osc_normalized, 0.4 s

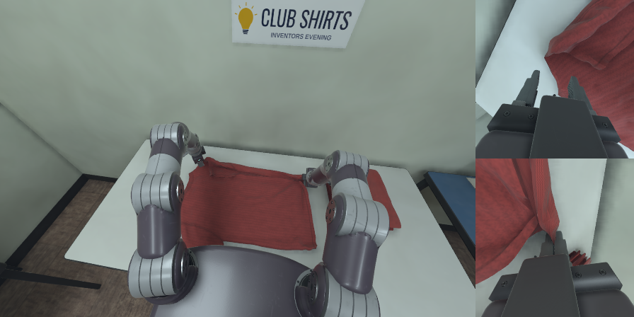R 614 -291 29, 57 -11 -82, 82 2 57, 6. L 604 314 88, 30 7 -95, -80 -53 -29, 56. Base. Camera 20 12 843, 63 9 -77, 15 -99 0

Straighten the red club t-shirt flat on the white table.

[0.000, 0.000, 0.000, 0.000, 0.000, 0.000, 0.91, -0.128, -0.236, 0.040, -0.139, 0.220, 0.349, -0.36, 0.000, 0.000, 0.000]
